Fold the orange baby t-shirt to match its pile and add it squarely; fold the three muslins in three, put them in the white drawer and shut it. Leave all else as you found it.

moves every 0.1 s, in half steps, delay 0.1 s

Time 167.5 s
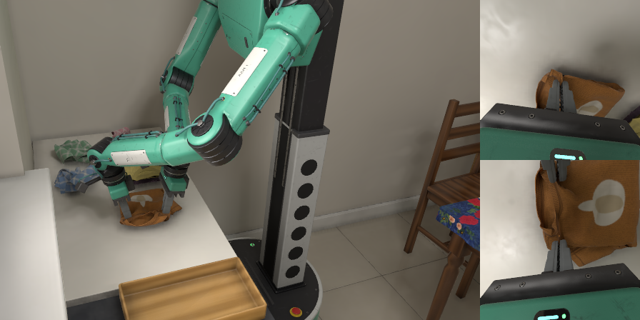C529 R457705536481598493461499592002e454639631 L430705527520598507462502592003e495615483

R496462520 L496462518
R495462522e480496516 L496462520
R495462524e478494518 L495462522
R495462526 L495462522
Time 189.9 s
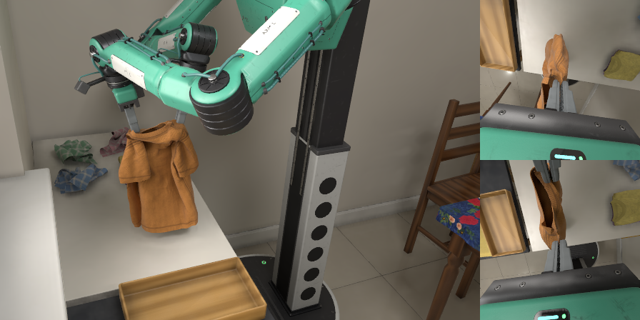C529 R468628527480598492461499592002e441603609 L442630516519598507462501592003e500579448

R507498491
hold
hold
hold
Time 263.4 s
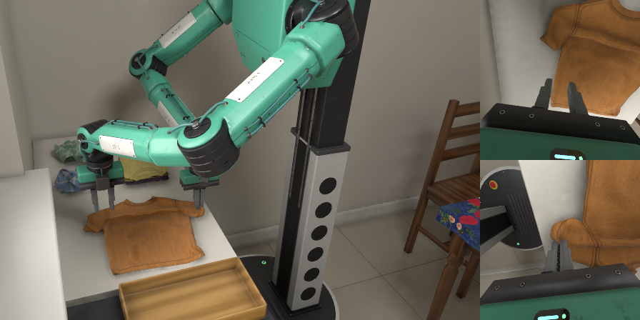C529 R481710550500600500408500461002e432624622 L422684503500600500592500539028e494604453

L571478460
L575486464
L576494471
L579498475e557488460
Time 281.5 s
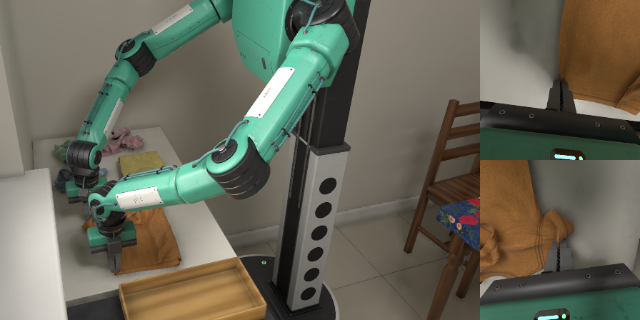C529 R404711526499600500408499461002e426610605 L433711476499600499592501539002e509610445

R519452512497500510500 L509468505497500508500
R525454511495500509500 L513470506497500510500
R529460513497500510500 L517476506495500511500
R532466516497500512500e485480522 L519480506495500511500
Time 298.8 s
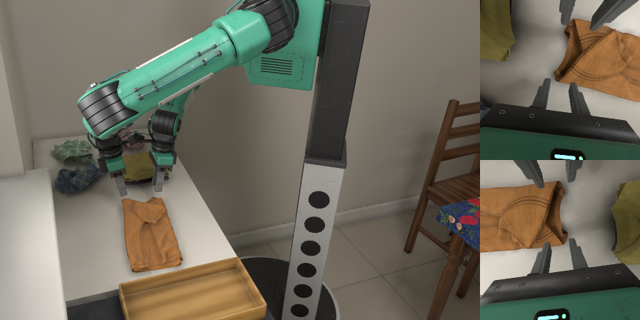C529 R447700558487599490462505592032e472629653 L421700550516599501538495408033e440598475

R505498489500496500500 L506498483500496500500 B500501490
R505498489 L506498485 B500500491
R505498491500498500500 L505498489500498500500 B500500492
R505498495500498500500 L505498493498498500500 B500500494
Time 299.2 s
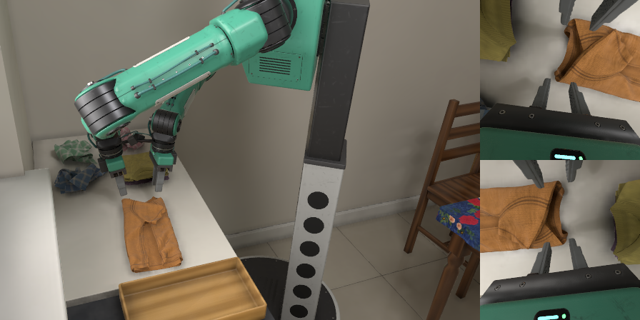C529 R447700558487599490463505593032e474629653 L421699550516599502538495407033e439597474

R504498498 L504498496 B500501496
R502498498500498500500 L502498496500498500500 B500500497
R502498498
hold
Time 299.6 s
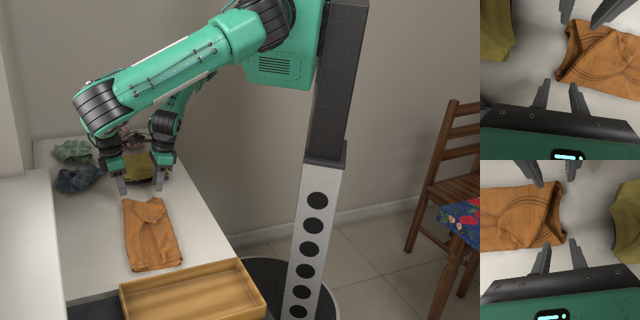C529 R447700559488599490462505592032e475629653 L421700550516599501538495408033e438597475

hold
hold
R502498500e521520496 L502498500
Re545542493
R502498500e560554489
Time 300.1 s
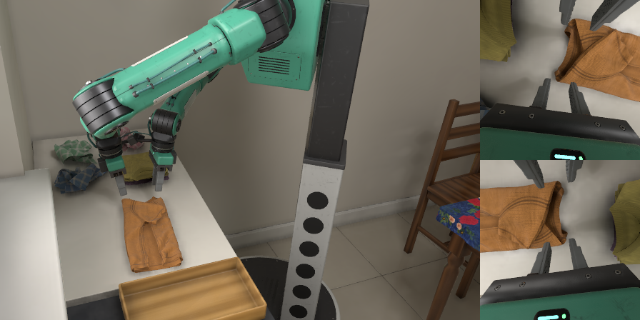C529 R447700559488599490462505592032e476630653 L421700550516599501538495408033e438597474

Re564552483
Re567550480
R502498500e568546474
R502498500e566542469
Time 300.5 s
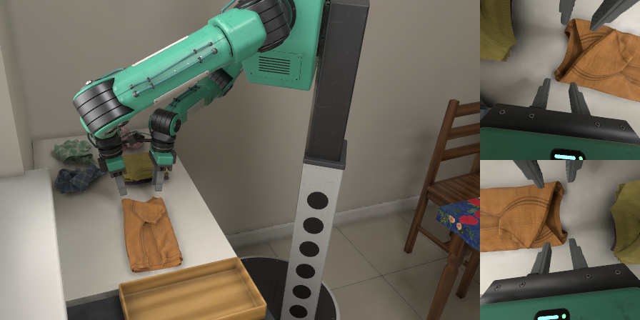C529 R447700559488599490462505592032e489641650 L421699550516599501538495408033e438597474

Re564536465
R502498502e547524473
hold
hold
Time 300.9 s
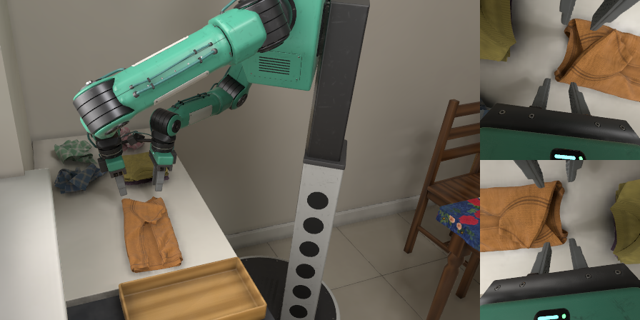C529 R447700559488599490462505592032e502649643 L421699550516599501538495408033e438597474

hold
R502506502 L502504502
R504512502500500498500 L504512500500500502500
R504522500500500496500 L506522499497500506500
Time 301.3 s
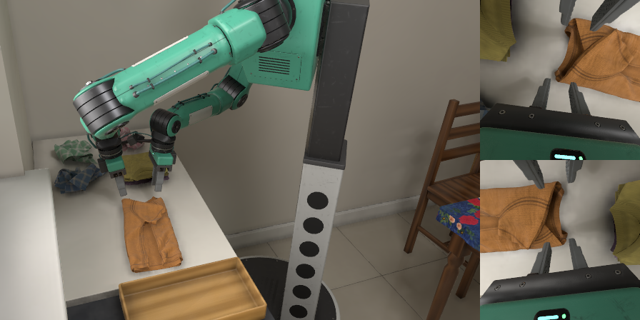C529 R447701559488599490462505592032e503649643 L421700550516599501538495408033e438597475

R504526500501498494500 L504528498497498506500
R504530502503498494500 L504530500497498506500
R504530502502498496500 L504530498497500506500
R504524500500500496500 L506524501497500506500
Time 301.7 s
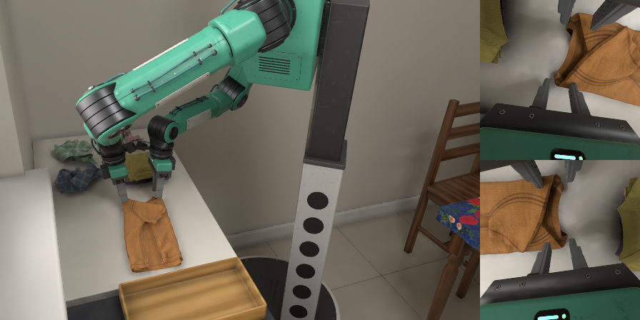C529 R448707559492599491461505592032e503649642 L422707550512599500539495408033e438600476

R504516500500500496500 L504516500
R504506500
L502502500
hold
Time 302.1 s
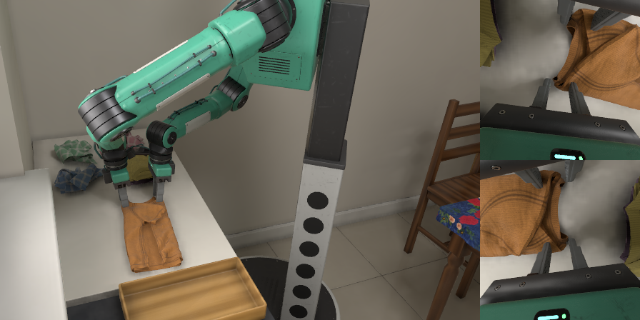C529 R448710559494599492461505592032e503649640 L422710550511599499539495408033e439602478

hold
hold
hold
R502498502
R502498504
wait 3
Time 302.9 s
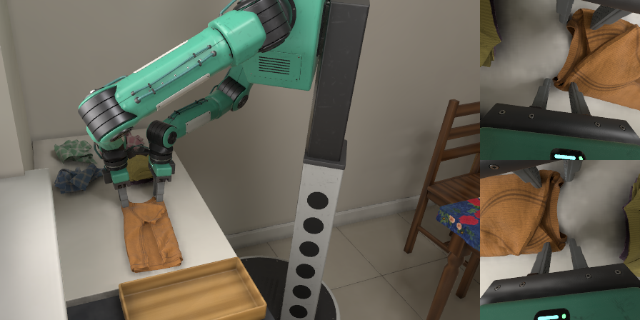C529 R448710559494599492461505592032e503649641 L422710550511599499539495408033e439602478

R502500500
R502502500 L504502500
R502504500 L504504500
R502504500 L504504500
R502504500 L502502502
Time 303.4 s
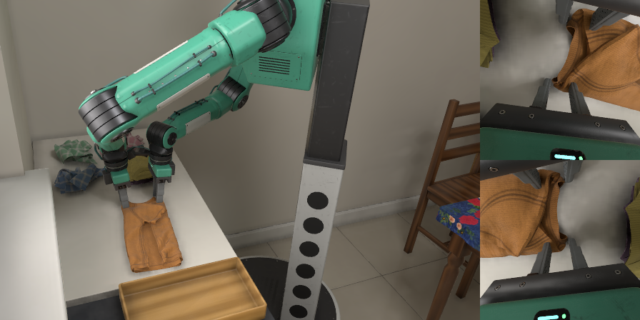C529 R448711559494599492461505592032e503649640 L422711550511599499539495408033e439602478

R502504502 L502504502
R502504502 L502504500
R502504502 L502502500500500502500
R500504500500500500490 L502502500500500502492
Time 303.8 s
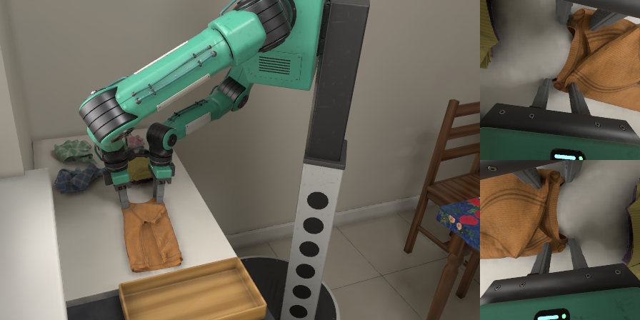C529 R448712559494599492461505592032e503649640 L422711550510599499539495408033e439603478

R500504500500500500490
R502504502
R502504502500500502503 L502502502
R500504502500500502493 L502502502500500500490
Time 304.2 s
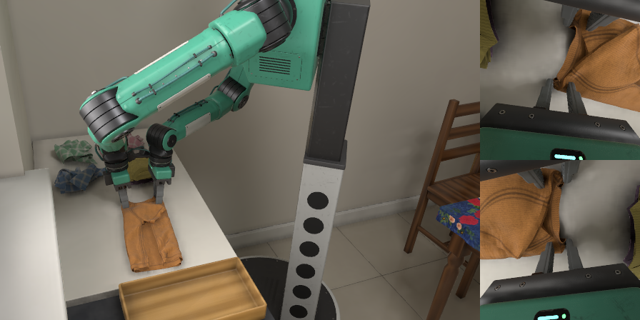C529 R448713559494599491461506592025e503649640 L422711550510599498539495408025e439603478

R502504502500500500490 L502502502500500500490
R502504504502500500492
L502504500
L502504500500500500492
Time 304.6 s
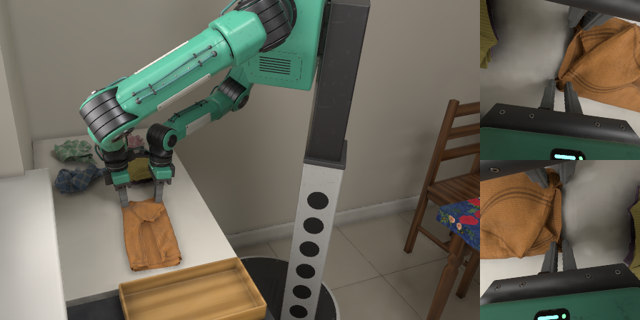C529 R448713559494599491461505592009e503649640 L422711550510599498539494408016e439603478

R502506504 L502502500
hold
R502504504
hold
R502506504500500500495
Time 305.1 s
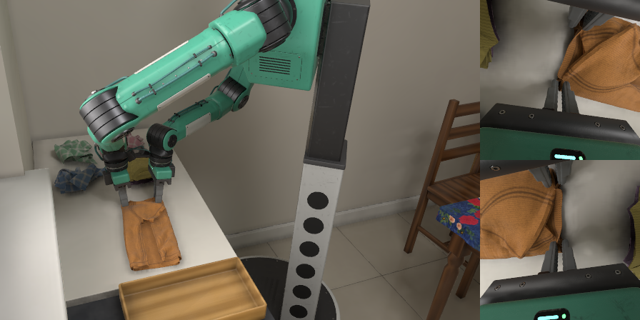C529 R448712559494599491461505592009e503649640 L422711550510599498539494408008e439603478

hold
R502504504
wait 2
R502504504502500500490
hold
L502504500
R502506504
hold
R502504504
hold
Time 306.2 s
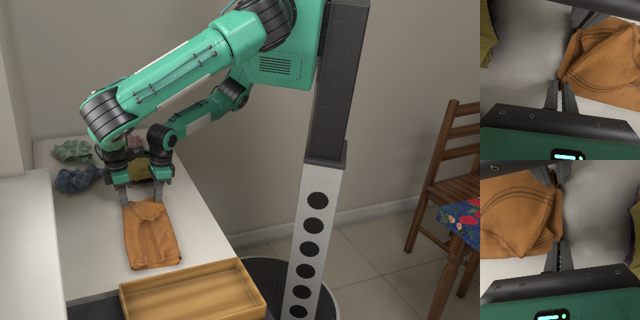C529 R448713559494599491461505592003e503649640 L422711550510599498539494408008e439603478

hold
L502502500
R502506504
hold
L504504500
R502504504
hold
hold
hold
R502506504
L502502500
hold
R502504504 L502504500
hold
hold
R502506502
hold
R502504504
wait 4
R502506502
hold
hold
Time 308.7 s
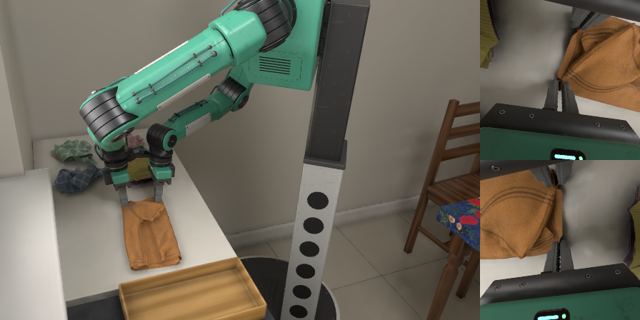C529 R448713559494599491461505592003e503649640 L422711550510599498539494408008e439603478

R502504504
hold
hold
hold
R502506504
hold
hold
hold
hold
R502504504
hold
hold
R502506502
hold
hold
R502504504
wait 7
L502502500
hold
L502500500
hold
hold
L502500500500500502495
hold
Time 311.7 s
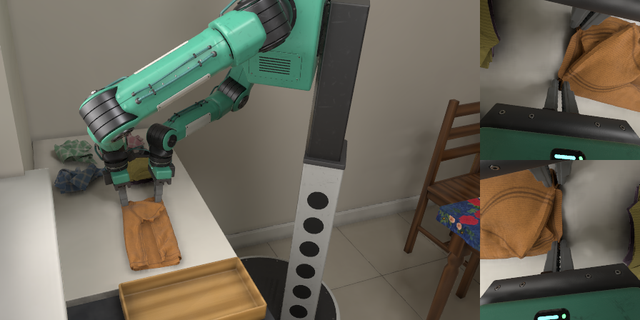C529 R448713559494599492461505592003e503649640 L422711550510599498539494408007e439603478

hold
L502502500
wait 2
R501496508 L502494504
R502486514 L503486510502500498500
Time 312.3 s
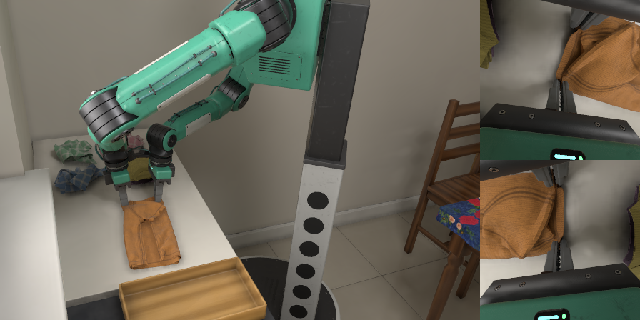C529 R448712559494599492461505592003e503649640 L422711550510599498539495408003e439603478

R503474523502500502500 L502476518
R505464527 L503468527504500498500
R506464533502500504500 L502466530
R506466535 L504468533504500500500
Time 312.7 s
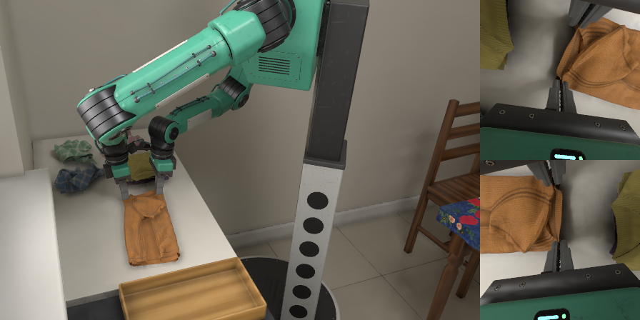C529 R448707563492599492461504592003e504649644 L423706554511599501539496408003e438602478

R508470537504500502500 L504468537506500501500
R508470539506500503500 L506470539506500501500
R509472543506500503500 L505472541504500500500
R507474545504500502500 L505474545504500500500
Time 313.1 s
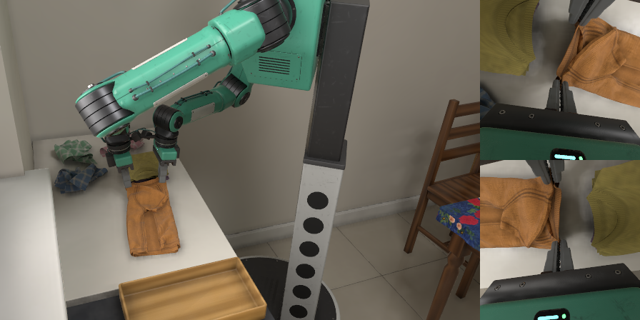C529 R450700571490599495461501592003e505650651 L423700561511599504539499408003e437600480

R505478545504500502500 L503474547506500503500
R503480545504500502500 L503478545
R499482544504500502500 L499482542504500500500
R497484544506502503500 L495484542506500501500
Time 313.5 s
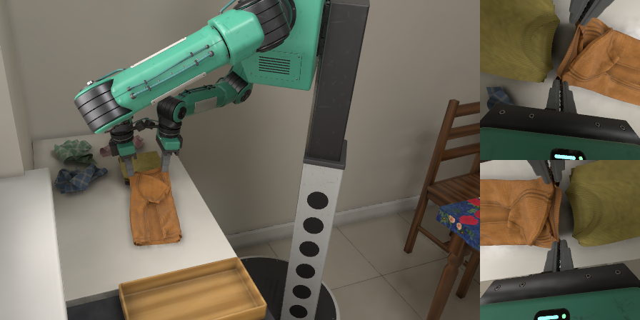C529 R450696580488599497461498592003e506649658 L424695571510599507539502408003e435600484

R493484543506502503500 L491484543506500503500e487496527
R493486545506500503500e492488533 L493484545506500503500
R491486545506500503500e492488535 L491486545506500503500
R490488547506500503500 L491488545506500503500
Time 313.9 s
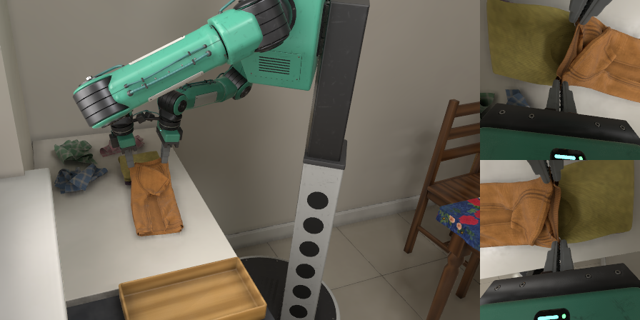C529 R448693590486599501461493592003e506648665 L422692580509599511539507408003e433600489

R491490545506500503500 L491488543505500505500
R488492547506500503500 L491488545505500505500
R488492547506500503500 L489492545506500503500
R488492549506500501500 L487494545506500503500
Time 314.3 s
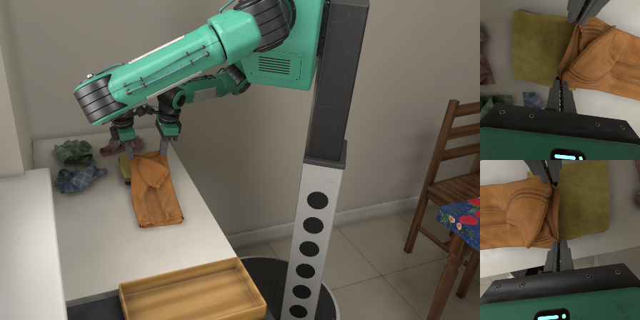C529 R446691599485599505461489592003e506646672 L419690589507599515539511408003e431601495

R489494539504500500500 L490494537
R491498529504500502500 L493496527504500502500
R496498516 L496498514
hold
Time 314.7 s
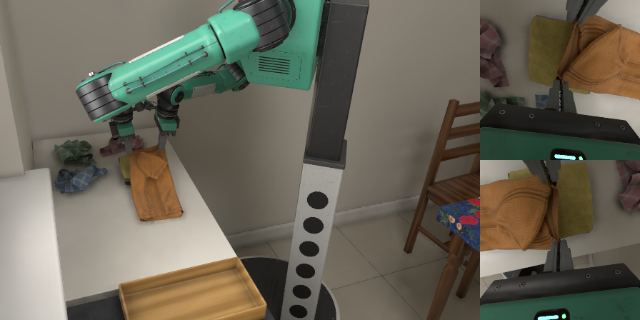C529 R443690607484598508461486591003e506644677 L417689596506598518539514409003e430602501

hold
hold
L502498500
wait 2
R497496506 L497496506
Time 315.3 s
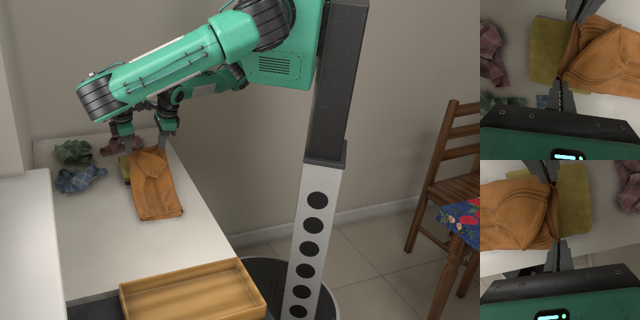C529 R443690607483598508462486591003e506644677 L417689596506598518539514409003e430602501

R492494513502500500500 L492494513502500500500
R487492525504500500500 L487492525504500502500
R484492530506500503500 L484490530504500502500
R482490534506500503500 L482490532504500502500
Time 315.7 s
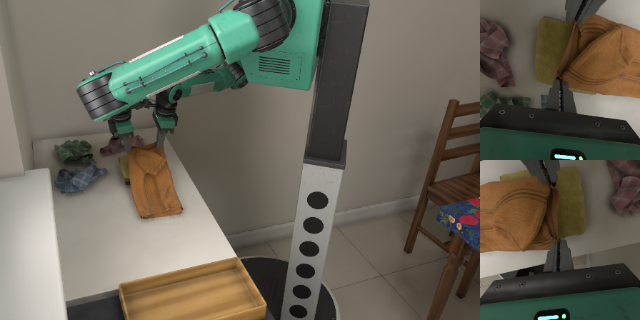C529 R441689611483598510462484591003e505643679 L415689600505598519538516409003e430602503

R482488534506500503500 L482488532506500503500
R482488534506500503500 L482488532505500505500
R484488532506500503500 L484488532506500503500
R484488532506500503500 L484490534506500503500
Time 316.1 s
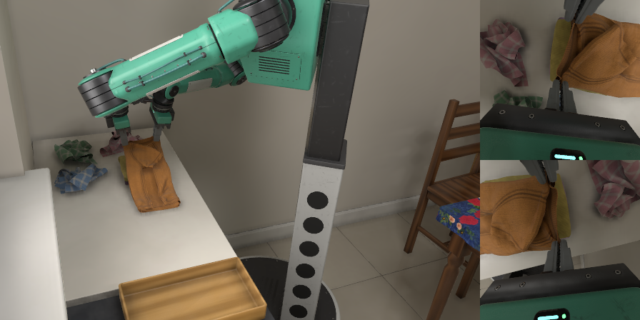C529 R437687618481597514462480590003e504641682 L411686607504597522538519410003e429602508

R484488534506500503500 L484490534506498503500
R484488534506500503500 L484488534505498505500
R484488534506500503500 L484488532505500505500
R486488535506500503500 L484488532506500503500e497498528
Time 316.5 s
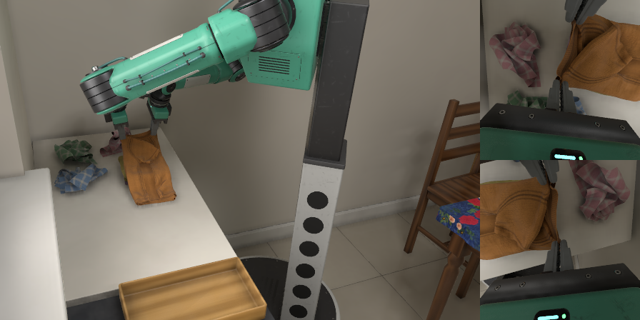C529 R433685625480596517462476589003e503638686 L407685614502597526538523411003e428603513

R486490535506500503500 L486488533508500503500e497498526
R484490534506500503500 L486488533508500503500e497498528
R484488534506500503500 L486488535506500503500
R486488535506500503500 L486488535506500503500
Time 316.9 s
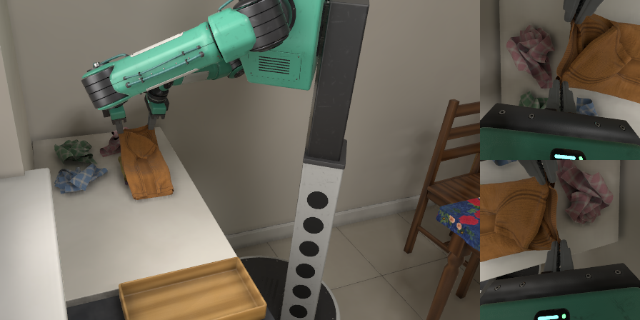C529 R429683632478595521463472588003e503636690 L404682621501595530538528412003e428602518

R488488533506500503500 L486488533506500503500
R489490527506500503500e490484515 L489490527506500503500
R492492519 L494492517504500502500
R497494510 L497496508
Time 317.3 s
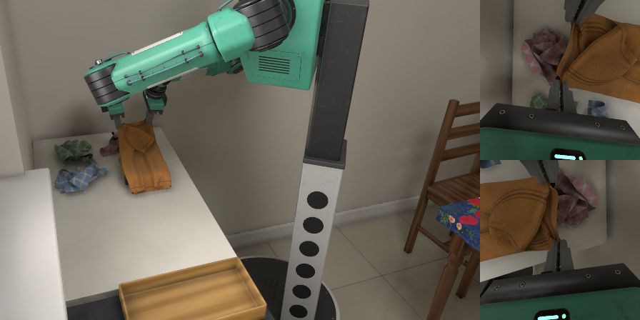C529 R427681639476594524463468587003e502633693 L401681628499594534537532413003e428602523

R502498502502500500500
hold
R502498498
L502498498
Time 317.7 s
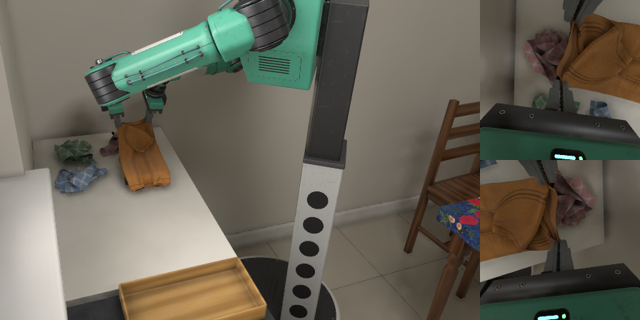C529 R426681640476594525463467587003e501632694 L400680628499594534537532413003e428602524

hold
R502498498
R502498496
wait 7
R502496502 L500496500
R500494504 L500494504
